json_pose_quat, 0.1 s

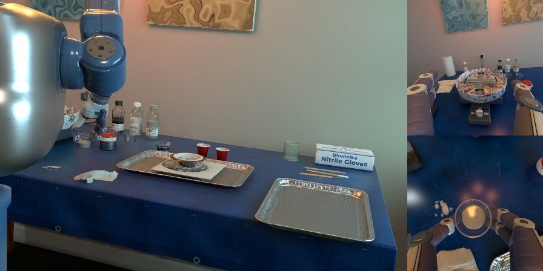R 576 -131 92, 30 29 -91, 71 -70 1, 45, tips 0 -35 145, 12 28 147, -12 25 147. L 625 230 289, 95 -30 -7, -31 -94 -16, 126, tips 0 75 145, 12 -74 147, -12 -74 147. Camera -878 -318 414, 97 -14 -20, -12 -99 8
{"right": {"position": [0.576, -0.131, 0.092], "rotation": [0.080, -0.901, -0.376, -0.200], "gripper": 0.045, "thumb": [0.000, -0.035, 0.145], "index": [0.012, 0.028, 0.147], "middle": [-0.012, 0.025, 0.147]}, "left": {"position": [0.625, 0.230, 0.289], "rotation": [0.050, 0.710, -0.168, 0.682], "gripper": 0.126, "thumb": [0.000, 0.075, 0.145], "index": [0.012, -0.074, 0.147], "middle": [-0.012, -0.074, 0.147]}}

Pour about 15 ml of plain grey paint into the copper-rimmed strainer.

{"right": {"position": [0.574, -0.149, 0.106], "rotation": [0.065, -0.926, -0.308, -0.208], "gripper": 0.030, "thumb": [0.000, -0.031, 0.145], "index": [0.012, 0.022, 0.146], "middle": [-0.012, 0.023, 0.145]}, "left": {"position": [0.625, 0.230, 0.288]}}
